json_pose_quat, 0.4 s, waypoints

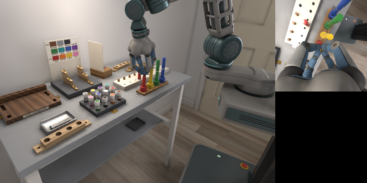R 497 189 114, -6 -25 -97, -84 54 -9, 7, tips 0 -13 157, 14 0 157, 0 13 157, -12 0 157. Base. Camera 173 850 408, 41 -77 -48, -87 -49 4
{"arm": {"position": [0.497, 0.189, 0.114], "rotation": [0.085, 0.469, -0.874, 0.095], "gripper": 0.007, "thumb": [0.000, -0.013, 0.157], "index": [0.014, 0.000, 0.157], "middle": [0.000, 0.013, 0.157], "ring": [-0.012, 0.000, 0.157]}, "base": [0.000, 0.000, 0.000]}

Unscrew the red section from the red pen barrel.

{"arm": {"position": [0.497, 0.188, 0.120], "rotation": [0.070, 0.316, -0.940, 0.110], "gripper": 0.016, "thumb": [0.000, -0.017, 0.157], "index": [0.018, 0.000, 0.158], "middle": [0.000, 0.018, 0.157], "ring": [-0.017, 0.000, 0.157]}, "base": [0.000, 0.000, 0.001]}
